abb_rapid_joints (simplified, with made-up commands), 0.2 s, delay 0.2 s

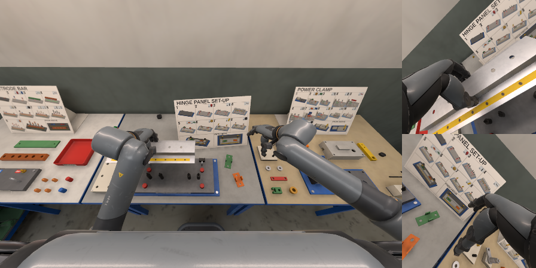R joints -4 65 -19 132 36 -59 34, 482 -263 190, -1 -1 -100, 97 26 -1, 96, tips 17 -13 122, 29 106 123, 6 107 125, -18 107 121. L joints -10 17 -19 144 -1 -94 22, 424 205 237, 1 0 -100, -100 1 -1, 44, tips 17 -17 124, 26 -78 125, 6 -78 125, -15 -78 121. Torso joints 817. Base. Head 0 52. Camera 127 2 714, 61 0 -79, 0 -100 0
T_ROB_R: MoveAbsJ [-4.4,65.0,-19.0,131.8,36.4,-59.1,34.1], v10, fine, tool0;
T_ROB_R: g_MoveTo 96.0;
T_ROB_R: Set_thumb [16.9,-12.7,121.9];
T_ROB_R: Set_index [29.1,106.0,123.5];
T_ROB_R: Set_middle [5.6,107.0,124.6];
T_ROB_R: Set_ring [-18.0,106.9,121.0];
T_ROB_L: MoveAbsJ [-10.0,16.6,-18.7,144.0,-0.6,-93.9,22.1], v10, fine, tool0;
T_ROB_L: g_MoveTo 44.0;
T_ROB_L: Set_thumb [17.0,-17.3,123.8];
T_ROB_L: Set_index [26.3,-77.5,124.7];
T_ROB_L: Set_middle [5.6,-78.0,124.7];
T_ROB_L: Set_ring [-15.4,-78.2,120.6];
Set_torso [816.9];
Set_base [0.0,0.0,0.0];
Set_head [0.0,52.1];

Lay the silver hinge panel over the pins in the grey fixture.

T_ROB_R: MoveAbsJ [-4.3,65.0,-19.1,131.8,36.3,-59.1,34.1], v10, fine, tool0;
T_ROB_R: Set_thumb [16.8,-12.6,122.0];
T_ROB_R: Set_index [29.1,105.9,123.5];
T_ROB_R: Set_middle [5.6,106.9,124.6];
T_ROB_R: Set_ring [-18.0,106.8,121.1];
T_ROB_L: MoveAbsJ [-17.3,12.8,-34.6,139.3,-17.3,-85.4,28.2], v400, fine, tool0;
T_ROB_L: g_MoveTo 29.1;
T_ROB_L: Set_thumb [20.1,-50.0,114.5];
T_ROB_L: Set_index [24.9,-58.8,120.3];
T_ROB_L: Set_middle [5.6,-68.2,122.5];
T_ROB_L: Set_ring [-15.5,-74.5,120.0];
Set_base [0.1,0.0,0.0];
